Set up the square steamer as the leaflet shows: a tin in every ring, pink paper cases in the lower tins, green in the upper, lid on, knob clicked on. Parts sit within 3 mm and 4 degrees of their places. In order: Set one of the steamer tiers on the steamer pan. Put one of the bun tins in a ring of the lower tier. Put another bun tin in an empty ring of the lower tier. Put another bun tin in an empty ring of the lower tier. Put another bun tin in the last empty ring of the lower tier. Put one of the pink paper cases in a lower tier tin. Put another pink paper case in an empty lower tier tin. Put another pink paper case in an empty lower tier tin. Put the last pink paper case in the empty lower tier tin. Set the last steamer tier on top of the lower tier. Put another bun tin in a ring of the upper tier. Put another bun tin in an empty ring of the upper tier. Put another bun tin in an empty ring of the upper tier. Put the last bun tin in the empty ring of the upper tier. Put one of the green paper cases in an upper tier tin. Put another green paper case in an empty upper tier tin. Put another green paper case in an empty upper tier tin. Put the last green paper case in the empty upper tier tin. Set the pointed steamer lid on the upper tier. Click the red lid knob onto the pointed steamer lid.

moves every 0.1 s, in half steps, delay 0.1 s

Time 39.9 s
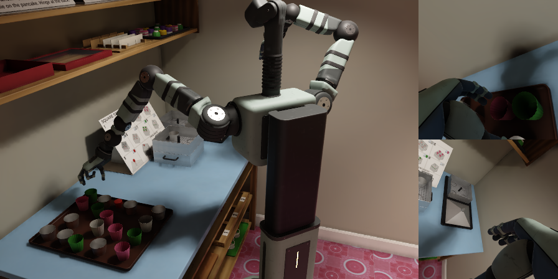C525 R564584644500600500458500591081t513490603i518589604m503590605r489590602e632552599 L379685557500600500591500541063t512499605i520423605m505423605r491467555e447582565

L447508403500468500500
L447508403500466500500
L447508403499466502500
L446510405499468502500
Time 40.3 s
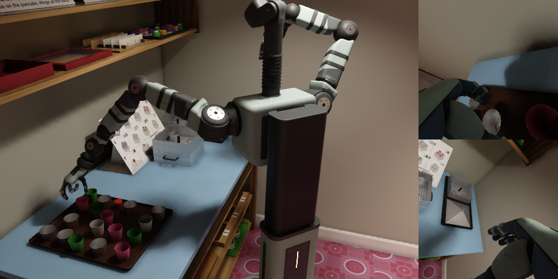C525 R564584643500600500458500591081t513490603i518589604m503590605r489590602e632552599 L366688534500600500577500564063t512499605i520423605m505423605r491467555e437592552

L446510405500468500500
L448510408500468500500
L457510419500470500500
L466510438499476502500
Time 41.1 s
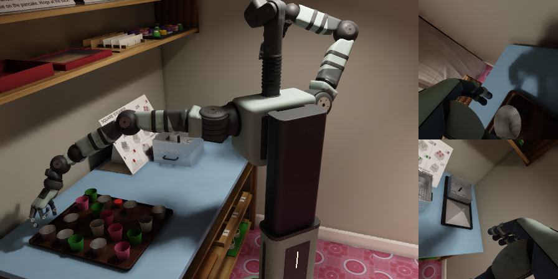C525 R564584643500600500458500591081t513490603i518589604m503590605r489590602e632552599 L350694507500600499552500585063t512499605i520423605m505423605r491467555e430615537

hold
hold
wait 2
L504498501
L506498502
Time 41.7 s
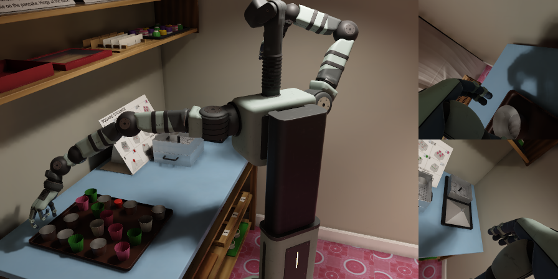C525 R564584643500600500458500591081t513490603i518589604m503590605r489590602e632552599 L350694508500600500552500585063t512499605i520423605m505423605r491467555e430615537

L506496502
hold
hold
hold
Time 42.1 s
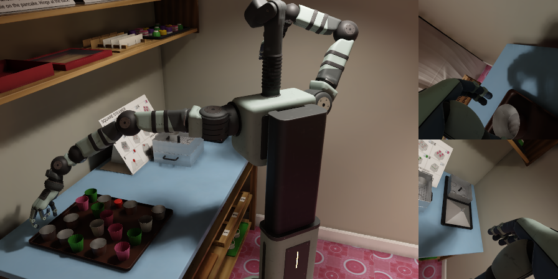C525 R564584643500600500458500591081t513490603i518589604m503590605r489590602e632552599 L351694508500600500552500585063t512499605i520423605m505423605r491467555e430614537

L504506495
L504514493
L505520491
L507526492
L506530495
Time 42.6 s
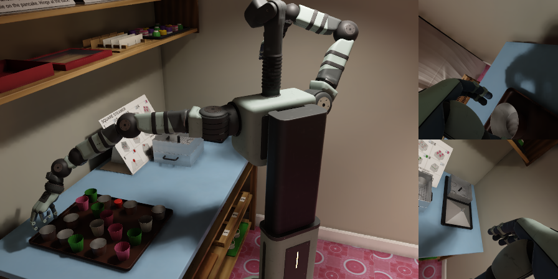C525 R564584643500600500458500591081t513490603i518589604m503590605r489590602e632552599 L351698507500600499552500585063t512499605i520423605m505423605r491467555e430618536

L504530499t501499500i500503500m500502500
L502522499t501495500i500506500m500505500
L502514499i500506500m500505500
Lt500495500i500504500m500505500
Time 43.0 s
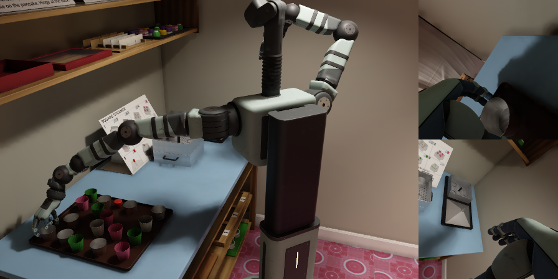C525 R564584643500600500458500591081t513490603i518589604m503590605r489590602e632552599 L351704506500600499552501585057t513496605i520427605m505426605r491467555e431624535

Lt500499500m500501500
Lt500494500i500504500m500503500r500500499
Lt500498500i500501500m500501500r500500501
Lt500496500i500502500m500502500r500499500
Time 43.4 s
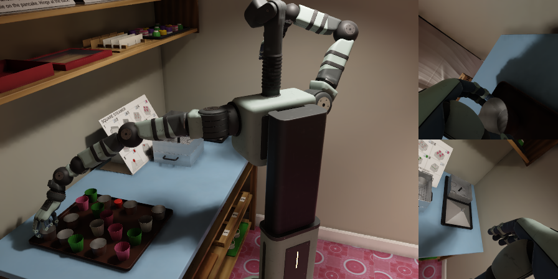C525 R564584643500600500458500591081t513490603i518589604m503590605r489590602e632552599 L351704506500600499552500585049t513492605i520431605m505429605r491467555e431624535

L504494499t499500500i500499500m500501500r500500501
L502474501502504501500
L503450503500508500500
L511430512500514500500t500499500
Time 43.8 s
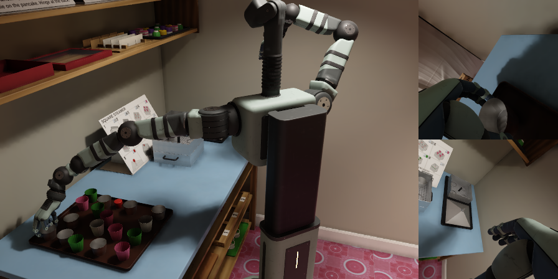C525 R563584643500600500458500591081t513490603i518589604m503590605r489590602e632552599 L351703507500600500553500585049t512492605i520430605m505430605r491466556e430622535

L522418523500520500500e505392533
L541432545500524500500
L557458569500528500500
L567478584500532500500
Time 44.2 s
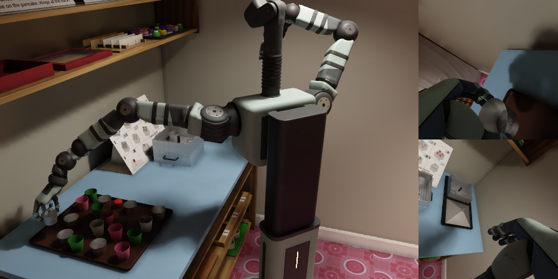C525 R564584643500600500458500591081t513490603i518589604m503590605r489590602e632552599 L357688514500600500566500575049t512492605i520430605m505430605r491467556e433596544

L570484589500532500500
L570486589500532500500
L570486589500530500500m500501500
L572486590500532500500t501499499
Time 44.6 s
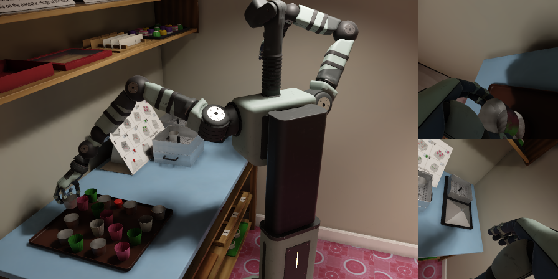C525 R564584644500600500458500591081t513490603i518589604m503590605r489590602e632552599 L369685530500600500580500560049t512492605i520430605m505430605r491467556e439586553

L572486590500532500500
L571486591499532498500t501498500m500502500
L570486589501530498500
L570486589500532500500
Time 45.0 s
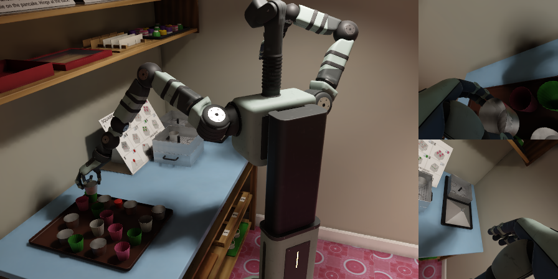C525 R564584643500600500458500591081t513490603i518589604m503590605r489590602e632552599 L385682552500600500593500537049t513491604i520430605m505430605r491467556e451576565

L568486588500532500500
L570486589500532500500e557480541
L571486587500530500500t499499500e558482538
L570486589500532500500e557484533
